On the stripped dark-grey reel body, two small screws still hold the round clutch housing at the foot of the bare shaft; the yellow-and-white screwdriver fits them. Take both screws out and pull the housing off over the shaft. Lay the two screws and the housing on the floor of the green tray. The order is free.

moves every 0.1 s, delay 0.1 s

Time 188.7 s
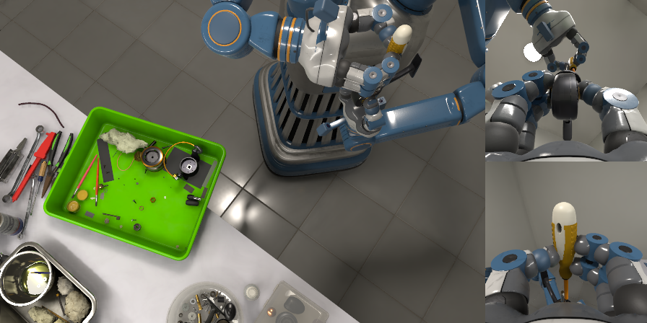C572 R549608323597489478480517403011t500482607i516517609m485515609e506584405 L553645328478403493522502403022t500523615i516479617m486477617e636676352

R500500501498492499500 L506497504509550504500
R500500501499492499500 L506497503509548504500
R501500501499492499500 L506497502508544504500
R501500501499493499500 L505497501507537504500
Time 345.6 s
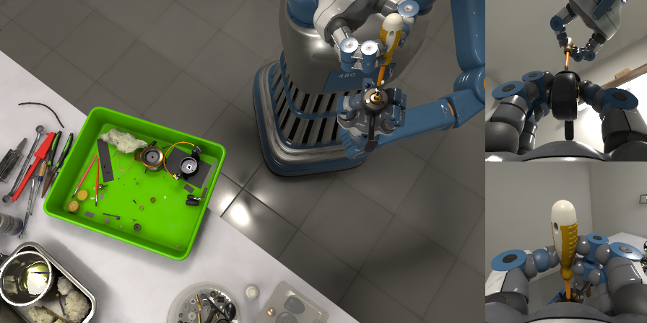C572 R549609326551490414418524448012t500482607i516517609m485516608e495590442 L556645323483402491403515518023t500523615i515478617m485478617e636690356

hold
R499499501
hold
R499500501
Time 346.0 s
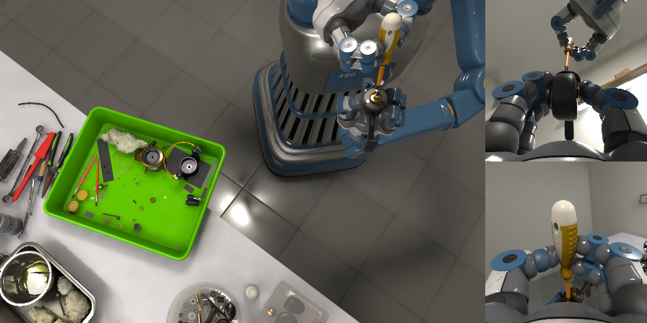C572 R548609327551490414418524448012t500482607i516517609m485516609e495590442 L556645323483402491403515518023t500523615i515478617m485478617e636690356

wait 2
R500500501
hold
R499500501
hold
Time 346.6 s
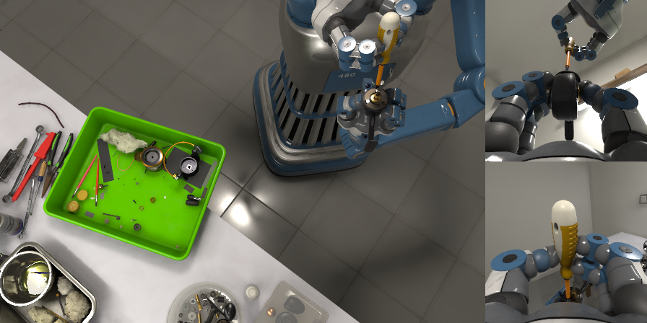C572 R548609327551490414418524448012t500482607i516517609m485516609e494591442 L556645323483402491403515518023t500523615i515478617m485478617e636690356

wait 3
R500500500
hold
R500500500
R501500500
hold
R500500500
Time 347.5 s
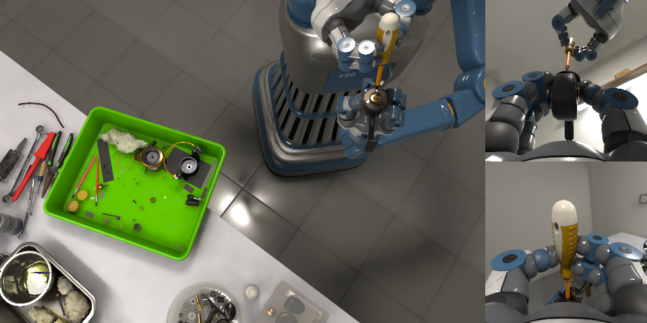C572 R548609327551490414418525448012t500482607i515517609m485516609e494590442 L556645323483402491403515518023t500523615i515478617m485478617e636690356

R500500500
hold
R500500500
R500500500
hold
hold
R500500500
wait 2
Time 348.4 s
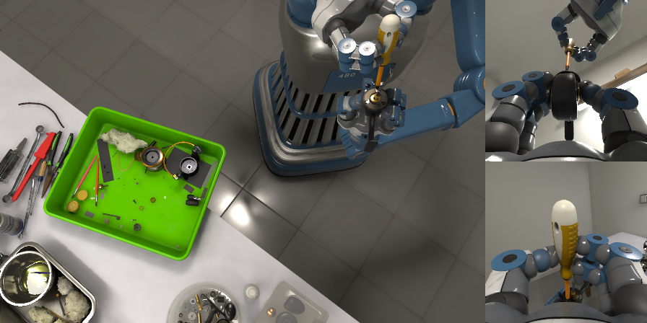C572 R548609326551490414418525448012t500482607i515517609m485516608e495590442 L556645323483402491403515518023t500523615i515478617m485478617e636690356

hold
hold
R500500500
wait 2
R501499500
hold
R500500499
hold
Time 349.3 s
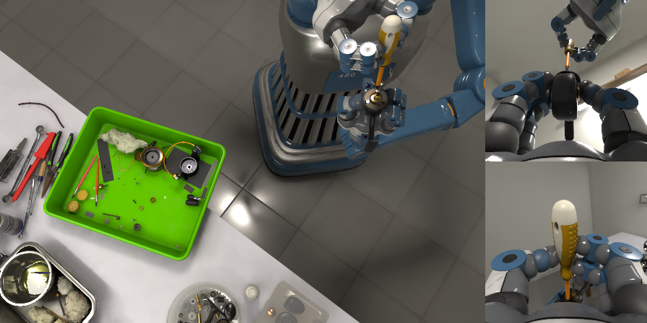C572 R548609326551490414418525448012t500482607i515517609m485516608e495590442 L556645323483402491403515518023t500523615i515478617m485478617e636690356

hold
hold
hold
R500500500
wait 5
R500499500
hold
hold
R500500500
hold
hold
R500500500
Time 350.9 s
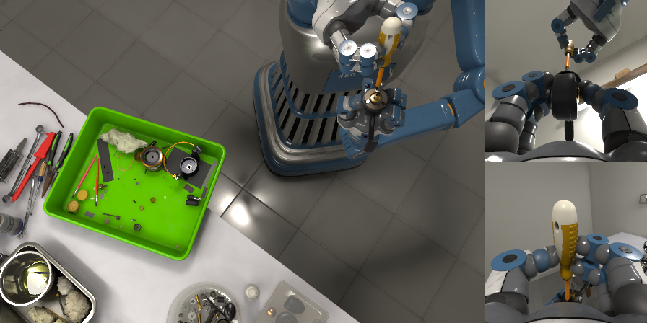C572 R548609325551490414418525448012t500482607i515517609m485516608e495590441 L556645323483402491403515518023t500523615i515478617m485478617e636690356

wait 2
R500500501
R500500502
R500499502
R500499502
hold
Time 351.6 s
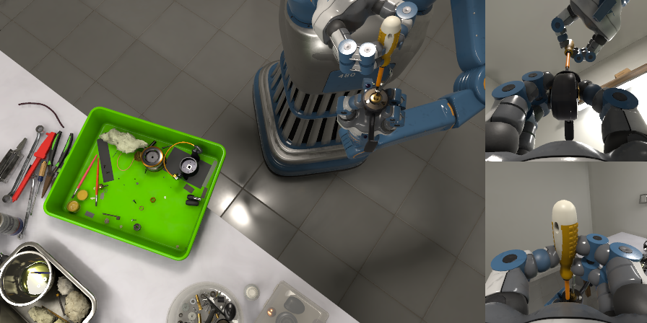C572 R548609326551490414418525448012t500482607i515517609m485516608e495590441 L556645323483402491403515518023t500523615i515478617m485478617e636690356

R500500502
Re496503501
hold
R501499501
R501499502
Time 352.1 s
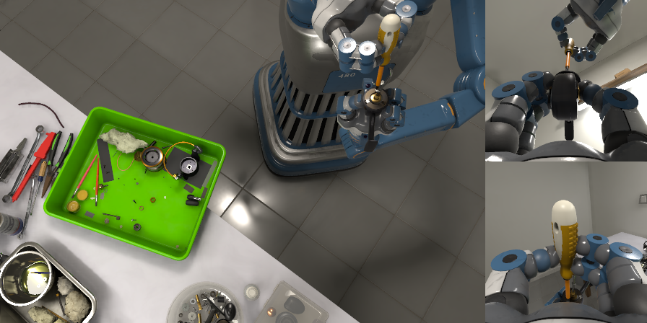C572 R548609326551490414418525448012t500482607i515517609m485516608e494591442 L555645323483402491403515518023t500523615i515478617m485478617e636690356

hold
R500500501
hold
hold
hold
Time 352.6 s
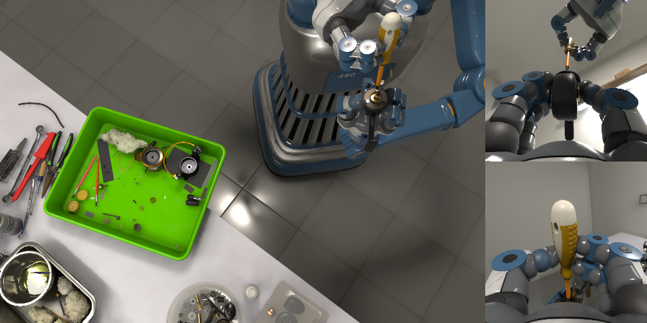C572 R548609327551490414418524448012t500482607i516517609m485516609e494591442 L556645323483402491403515518023t500523615i515478617m485478617e636690356

R500501500
R501501498502499500500
R501501497504499501500
R500501496504499501500
R500500496504499501500i499490493m498493496 L500498501
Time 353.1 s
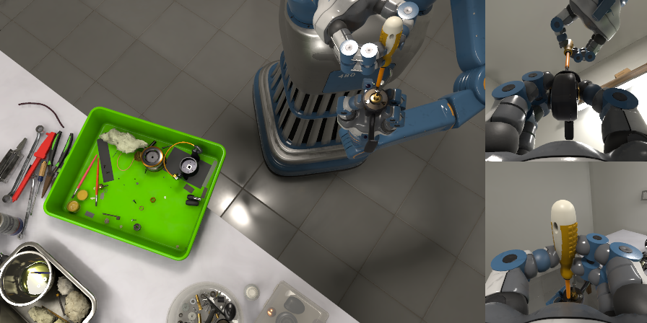C572 R548609326552494415418525448012t500482607i516517609m486516609e493591441 L556646323483402491403515518023t500523615i515478617m485478617e636691356

R501500496505499501500
R501501496505499501500
R501501497504499500500
R500501497504500500500
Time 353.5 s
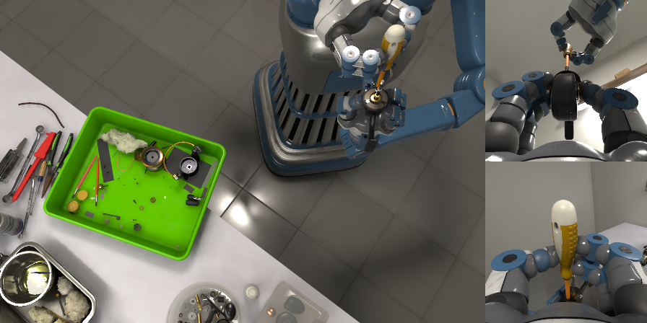C572 R549609324553500415419528449012t500482607i515517609m485516609e492592440 L556646323483402491403515518022t500523615i515478617m485478617e636691356

R500500498
hold
hold
R501500503498501501500
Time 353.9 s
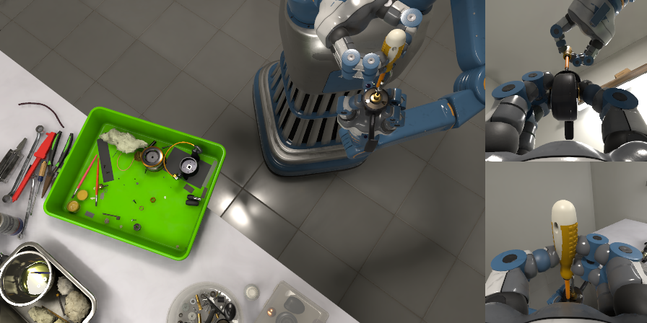C572 R549609323553503415419530450012t500482607i515517609m485516609e491592439 L556646323483402491403515518022t500523615i515478617m485478617e636691356

R501499506495502501500
R501499507494503501500
R501499507494504501500
R501499507494504502500
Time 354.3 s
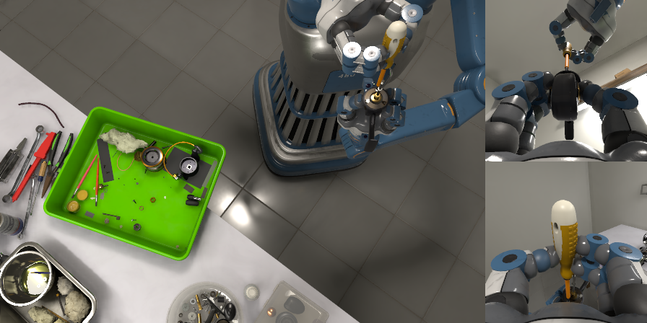C572 R549609325550498414417525451012t500482607i515517609m485516609e494591441 L556645323483402491403515518022t500523615i515478617m485478617e636691356

R501499506495503502500
R501499504
R500500502499501500500
R500500501
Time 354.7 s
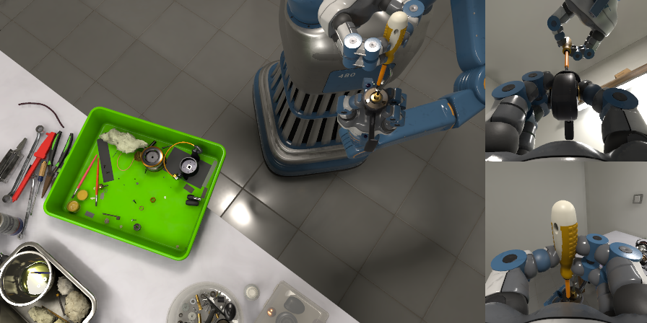C572 R550608327547494412414521453012t500482607i515517609m485517609e498589444 L556645323483402491403515518022t500523615i515478617m485478617e636690356

R501500501
R501500501
hold
R500499501
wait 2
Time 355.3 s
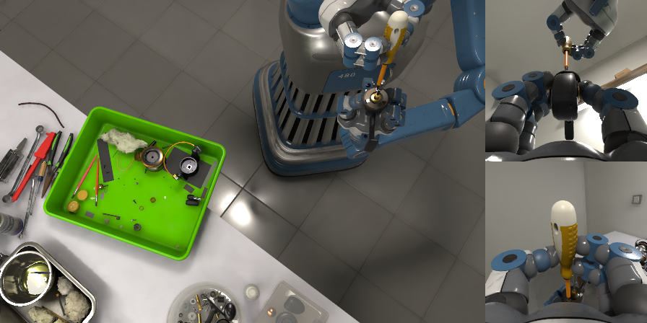C572 R550609327547494412414521453012t500482607i515517609m485517609e498589444 L556645323483402491403515518023t500523615i515478617m485478617e636690356

R500500498502499499500
R499500496504499499500
R499501493506499499500
R498501492507499498500
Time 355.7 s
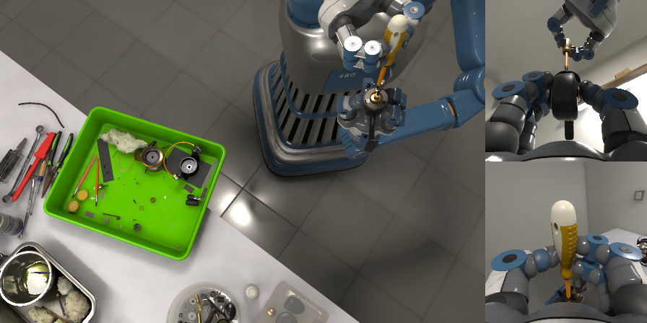C572 R550609326548497412415523453012t500482607i515517609m485517609e498589444 L556645323483402491403515518022t500523615i515478617m485478617e636690356

R498501493507499499500
R498501495505499499500
R499501498503500499500 L499498501501504500500
R500500499501500500500 L499499501502510501500
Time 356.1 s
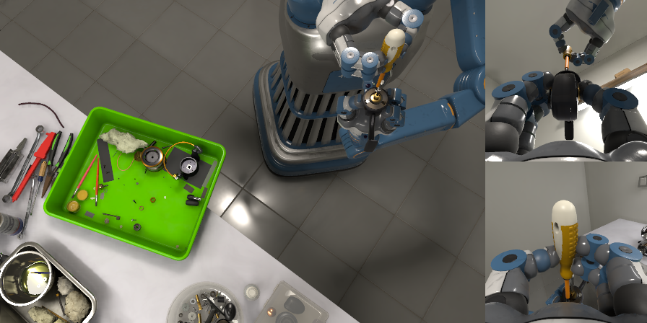C572 R549609323549504413416529454012t500482607i515517609m485516609e495590441 L556645323483402491403515519022t500523615i515478617m485478617e636691356

L499499501502515502500
L498499501503519502500
L498499501504522501500
L499498501504523502500
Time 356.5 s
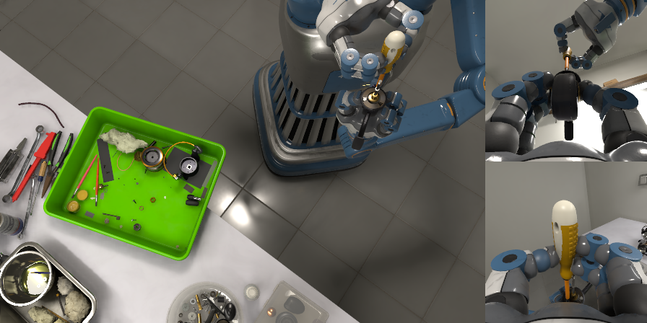C572 R549609323549504413416529454012t500482607i515517609m485516609e494590440 L555646323483402491410511543023t500523615i515478617m485478617e636690356

R501500501 L499498501505524502500
L498499502505524502500
Rt500510492i499492496m499494497 L499499502504520502500
L499498501502515501500
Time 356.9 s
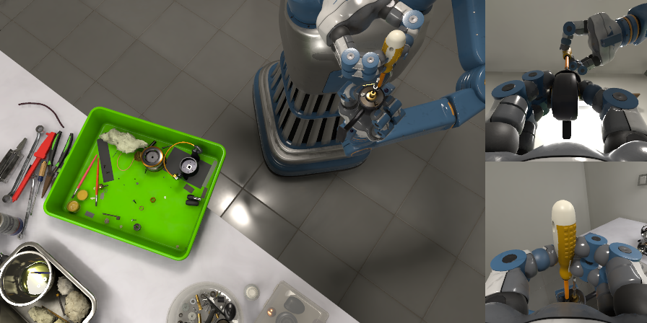C572 R549609323549504413416529455012t500481608i515516607m485515607e495590440 L554646324483402490431505572023t500523615i516479616m486477617e636688355

Rt500512490m499495498 L499498501501508501500
hold
Li489511494m507515492
hold
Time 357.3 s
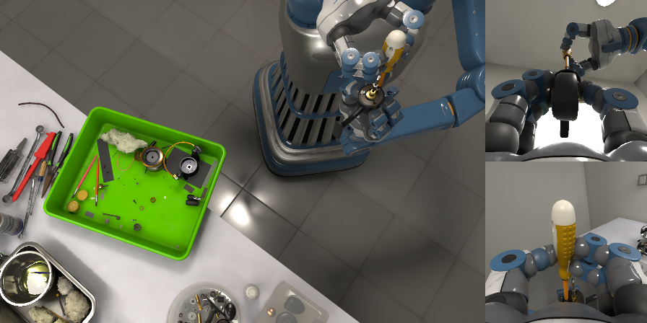C572 R549609323548504413416529455012t500480608i515515606m485514607e495590440 L554646324483402490438503578022t500523615i517479616m487477617e636687355

Ri500494498m500496498
R502500503498500501500
R503500504497499502500 L500499500500502500500
R503500503497498502500 L500498501501507500500
R502499502498497501500 L498498501503514501500
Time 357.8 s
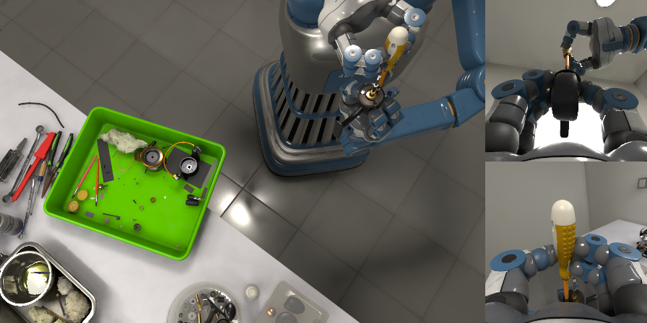C572 R550609324549503413415526454012t500480608i515515607m485515607e496590441 L554646324483402490440503580022t500523615i517479616m487477617e636687355

R500499501499494500500 L498498502505524501500
R499499501498492499500 L499498504506534502500i488511494m506515492
R500500500498490499500t500513489i499495499 L499499504507542503500
R501500500498489499500e474514486 L499499504508548503500
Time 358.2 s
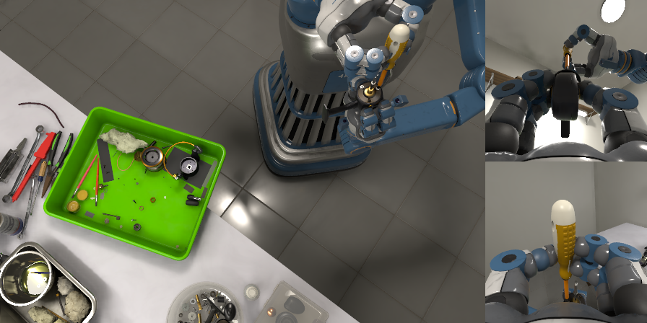C572 R550609324556500417420525446012t500481608i515516607m485515607e491592439 L554646325481402490477495597022t500523615i517479616m487477617e636686355

R500500500498489499500 L500498504509550503500
R499500500498489499500i499493496m499494497 L501498505509549503500
R500500501498489499500 L502498505509549503500
R501500501498489500500t500510492i499491495 L503498504509550504500
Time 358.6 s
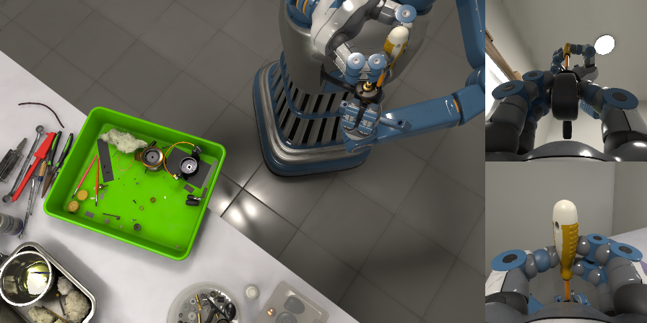C572 R549609324569497428431525432012t500483606i515518609m485516609e482597433 L554646327479403492550483585023t500523615i516478616m486477617e637682354

R500500500498489500500 L503498503509550503500
R500500500498489499500 L503497502509550503500
R500500501498489499500 L504497502509549503500
R501500501498489499500e505495485 L504498502509549503500
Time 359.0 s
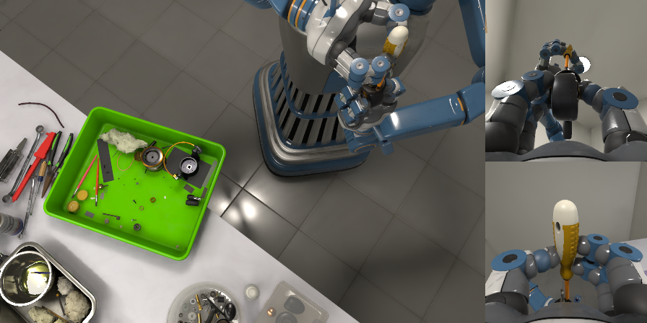C572 R549609324580495441443523421012t500483606i515518610m485517609e483596429 L555645328479402494595478524023t500523615i516478616m486477617e638678353

R501500500498489499500 L504498500509550504500
R500500500498489500500i500490494m499493496 L504498499509550504500
R500500500498489500500 L504498498509549503500
R500500500498489499500 L503497498509549503500
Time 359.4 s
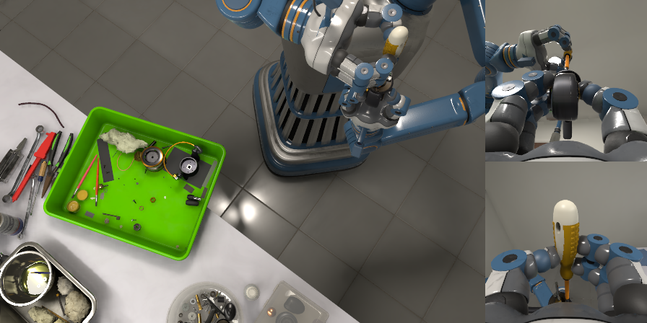C572 R549609324589493455458521412012t500483606i515518610m485517609e486593422 L557645328481402496585485450022t500523615i516478616m486477617e638676353

R501500500498489499500 L503497497509550503500
R501501500498489499500 L502498497508550503500
R501500501498490499500 L502498497508548504500
R501498501497490499500e568480465 L501498496509546503500
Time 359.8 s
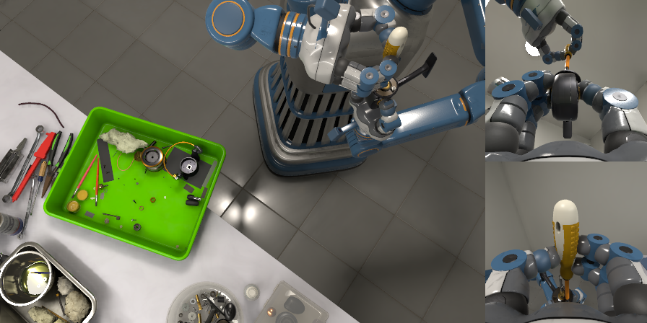C572 R549609323595490471473519406012t500483606i515518610m485517609e496587412 L558645326483401497528498404022t500523615i516478616m486477617e637674352

R501499501497490499500 L500498496509546503500
R501501499498489499500 L500499496509548503500
R499500500498489498500t500509494i499490493m499492495e517504473 L497499497508547503500i489512494m506514493e498507501
R500500500498490498500e505505479 L497499497507543503500
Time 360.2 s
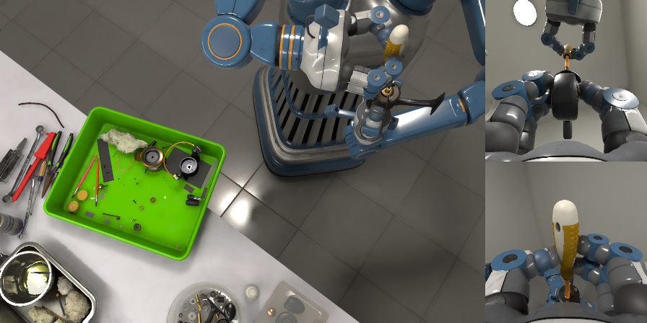C572 R549609323599489487489516402012t500483606i515518610m485517609e519582398 L558645324485401495458511410023t500523615i516478616m486477617e636673352

R501501500498492499500 L499499498506536503500
R500501500499495499500e501504489 L498499499505527502500
R500500500500497499500 L499498499503515501500
L499497500501506500500
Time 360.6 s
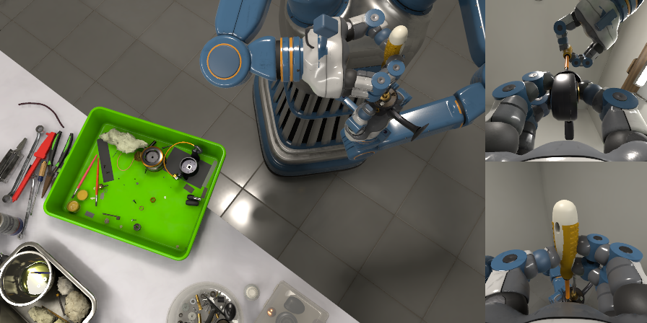C572 R549609323599487498499514401012t500483606i515518609m485517609e520584391 L558645323486401493420516441023t500523615i515478617m484478617e635675352

hold
L500498501
hold
L500499501
L500500501
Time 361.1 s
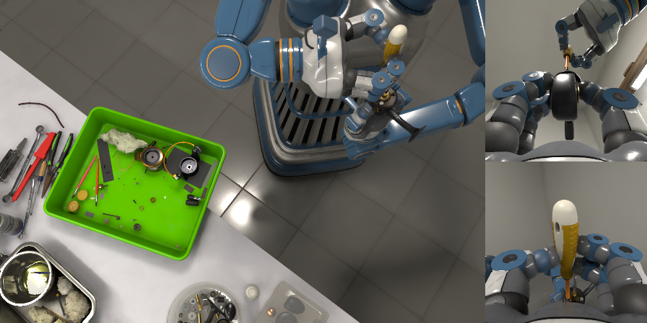C572 R549609323599487499500514401012t500483606i515518609m485517609e521584390 L558645323485401493419516444023t500523615i515478617m484478617e635675352

L500501500
L501502500500499500500
R500499500500502500500 L501502501498490499500
R500499500500504500500e490498511 L501501502496479498500
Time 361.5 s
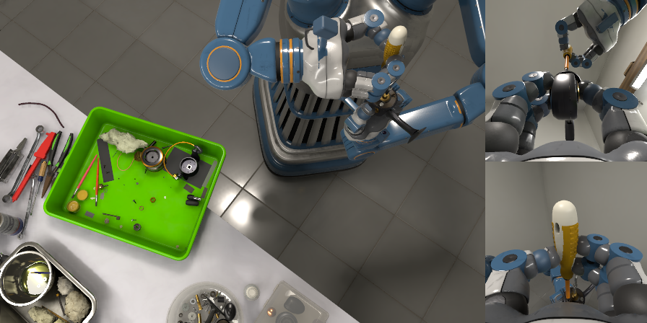C572 R550610323599487498500515401012t500483606i515518609m485517609e521584390 L558646324485401493420516441023t500523615i515478617m484478617e635675352

R499499501501506501500e483497518 L502499502494467497500
R499499501502508501500 L502498503492457496500
R500499501502510501500 L502498504490451496500
R500499500503510501500 L502498504489448495500
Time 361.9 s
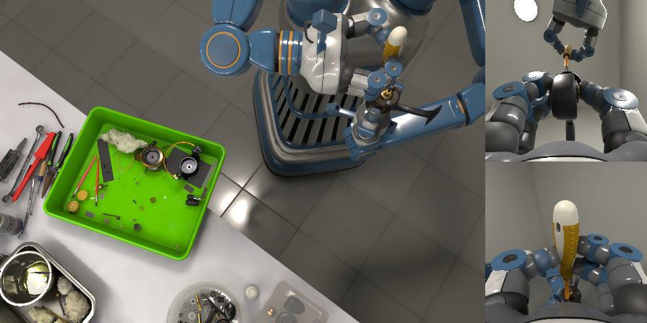C572 R550609323598488487489516402012t500483606i515518609m485516609e515583397 L559646324483402495464511407023t500523615i514478617m484478617e637676352

R499499500503510501500 L500498504489447495500i491513493m509513493
R499499500502511501500 L499498505489447495500
R499499500502511501500 L498499505489447495500
R499499501502510501500 L498499504489446495500
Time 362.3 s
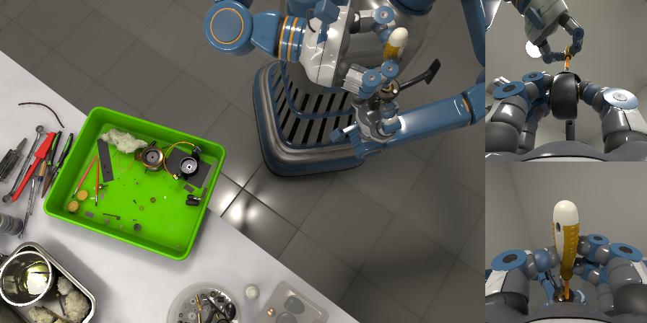C572 R549609323595490471474520406012t500483606i515518609m485516609e505584408 L559646326479402496543494410023t500523615i514478617m484478617e640677353

R500498500502510501500 L498499503489446496500
R499498500503510501500t500508495i500489493 L497499503489446496500
R499499501503510501500 L496499502489446495500
R499499501502511501500 L496500501489447495500
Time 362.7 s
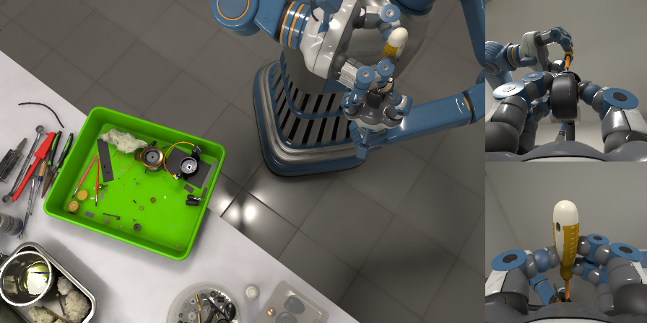C572 R549609323590492457459523412012t500483606i515518609m485516609e494588418 L557646327476403494594478472023t500523615i514478617m484478617e642679354

R500499501501511500500 L496500500489447496500
R499499501500511500500 L496499500489446496500
R499499502500511501500 L496499499489446496500
R500499503499511501500 L497500498488447496500
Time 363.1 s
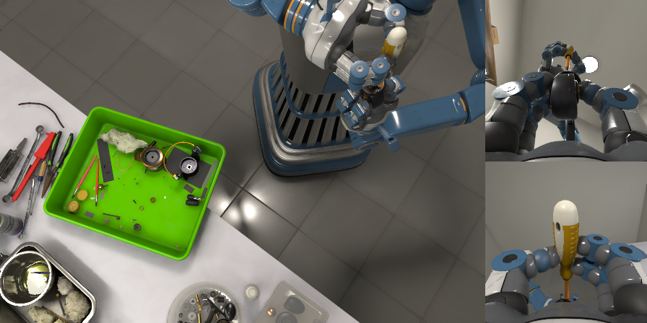C572 R549608323581493442445524420012t500483606i515518609m485516609e488592426 L556646327476403490581474552023t500523615i514478617m484478617e642684355

R500499504498511500500 L497500497489447495500
R499499504499511500500 L497499497489446496500
R500498504499511500500 L498499497488446496500e494504500
R500499504498510500500 L499499496489446496500
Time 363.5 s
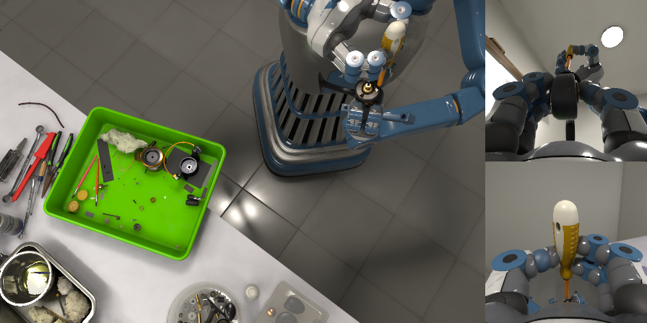C572 R549608325570493429432522430012t500483606i515518609m485516609e484595433 L554646326478403488514485598023t500523615i514478617m484478617e640689357

R500500503499510500500 L501499496489446496500i492513492m510513493e495502500
R500499503499511500500 L501499496489447496500e495494497
R500498503500510499500 L501498497489451496500e496495497
R499499502501509499500 L502498498490455496500
